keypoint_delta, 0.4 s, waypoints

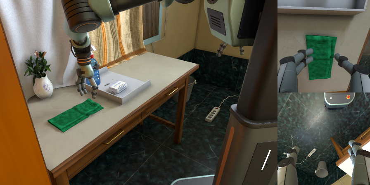R 553 427 1227, 0 100 0, -99 0 -13, 126, tips 0 -75 146, 12 74 147, -12 74 147. L -240 505 876, 2 100 -10, 79 -8 -61, 56, tips 0 37 145, 12 -36 147, -12 -36 147. Camera 588, 0 50 87, 100 0 0

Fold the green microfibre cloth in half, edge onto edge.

R500500500500500500500500500 L488505485448493457563504523t500500500i500500500m500500500
